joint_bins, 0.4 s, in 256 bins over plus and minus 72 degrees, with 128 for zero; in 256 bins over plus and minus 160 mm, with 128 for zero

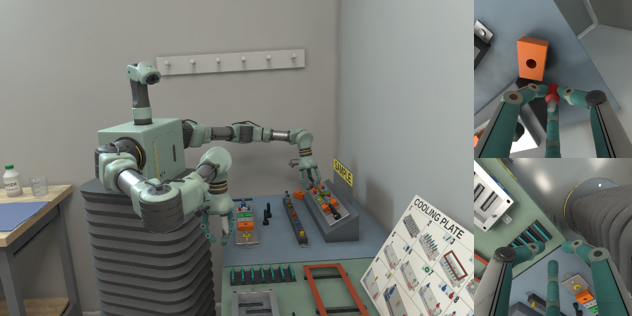R joints 82 42 -81 134 -132 119 101, 358 -159 985, 0 0 -100, -65 76 0, 30, tips 0 -22 147, 20 12 147, -20 12 147. L joints 68 66 -72 57 -113 89 62, 521 589 905, 19 -12 -97, -16 97 -16, 15, tips 0 16 146, 14 -8 146, -13 -8 145. Torso joints 402. Base. Camera 775 -1135 1502, -33 91 -25, 94 32 -6

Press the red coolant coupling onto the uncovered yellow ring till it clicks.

128 128 128 127 128 128 127 53 128 128 128 128 128 128 128 128 128 129 145 125 168 130 138 93 36 128 123 124 122 131 121 133 131 122 128 128 128 128
